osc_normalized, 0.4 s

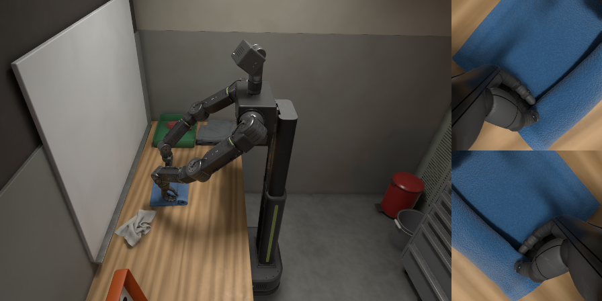R 462 -124 38, -75 -1 -67, 66 16 -74, 9, tips 13 30 104, 18 52 105, 3 51 105, -10 47 102, -23 48 92. L 454 51 38, -74 -8 -67, -67 8 74, 8, tips 13 -31 104, 18 -52 105, 3 -50 105, -11 -47 102, -23 -48 92. Base. Camera 214 1279 1254, -2 -81 -59, -100 1 2

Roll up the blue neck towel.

[0.005, -0.001, 0.000, 0.000, 0.000, 0.000, 0.79, 0.000, 0.000, 0.000, 0.000, 0.000, 0.000, 0.000, 0.000, 0.000, 0.000, 0.000, 0.000, 0.000, 0.000, 0.000, 0.004, 0.003, 0.004, 0.000, 0.000, 0.000, 0.65, 0.001, 0.032, 0.000, 0.000, 0.000, 0.000, 0.000, -0.015, 0.000, 0.000, -0.037, 0.000, -0.001, -0.036, 0.000, 0.000, 0.000, 0.000]
